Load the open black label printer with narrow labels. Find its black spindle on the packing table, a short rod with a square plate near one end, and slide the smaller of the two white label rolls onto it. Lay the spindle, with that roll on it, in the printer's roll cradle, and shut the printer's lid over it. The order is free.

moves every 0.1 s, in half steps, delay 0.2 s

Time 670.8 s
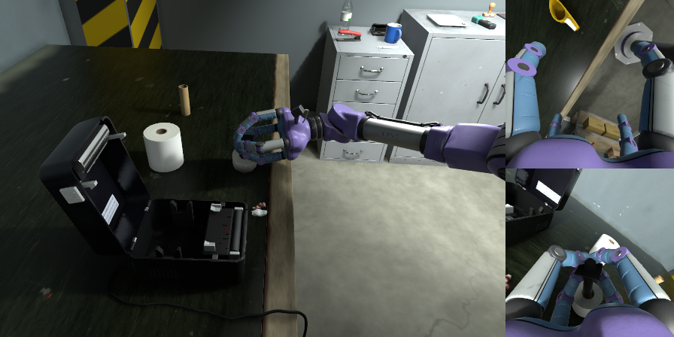C537 R494623435403517483486518597005t500488673i511500673m499513672r488500673 L491551174500600500530500595195t500610679i610500679m500390679r390500679

R500516500528486489500
R500516500528488489500
R500518500526488488500
R500518503527488486500
R500518497527490486500
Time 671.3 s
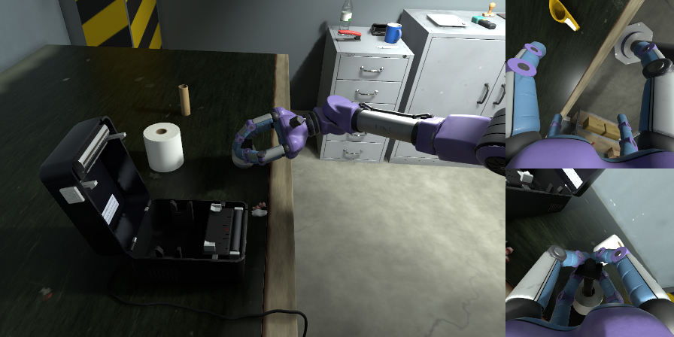C537 R494628435407530478475495597005t500488673i511500673m499513673r488500673 L491551174500600500530500595195t500610679i610500679m500390679r390500679

R499520492527490486500
R502520491526490485500i487496492m500484489r517501488
R501518493524490484500
R501518493526490482500
R501520493526492482500
